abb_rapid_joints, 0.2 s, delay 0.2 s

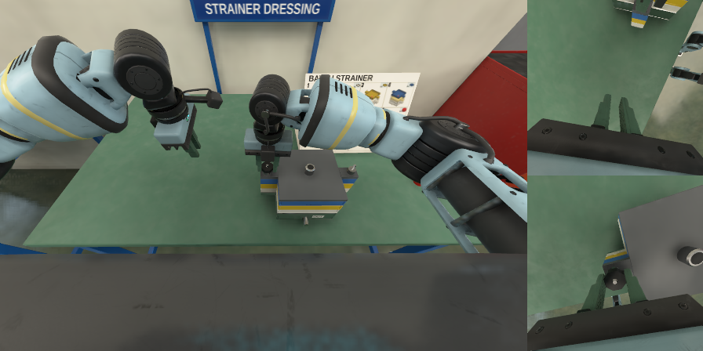R joints 98 14 -79 93 -102 98 80, 466 -10 170, 1 1 -100, -5 -100 -1, 33. L joints 104 42 -74 114 83 -100 -19, 466 175 245, 15 -1 -99, -99 -1 -15, 16. Torso joints 461. Base. Head 0 54. Camera 152 1 568, 58 0 -81, 0 -100 0
T_ROB_R: MoveAbsJ [97.7,14.0,-78.8,93.5,-101.8,98.1,80.3], vmax, fine, tool0;
T_ROB_R: g_MoveTo 32.9;
T_ROB_L: MoveAbsJ [104.0,41.5,-74.1,113.8,82.8,-99.5,-19.3], vmax, fine, tool0;
T_ROB_L: g_MoveTo 16.1;
Set_torso [461.5];
Set_base [0.0,0.0,0.0];
Set_head [-0.1,54.5];

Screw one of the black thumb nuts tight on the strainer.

T_ROB_R: MoveAbsJ [97.8,14.3,-78.6,93.8,-101.6,98.5,80.7], vmax, fine, tool0;
T_ROB_R: g_MoveTo 0.0;
T_ROB_L: MoveAbsJ [104.0,41.4,-74.1,113.9,82.8,-99.6,-19.1], vmax, fine, tool0;
Set_head [-0.2,54.4];
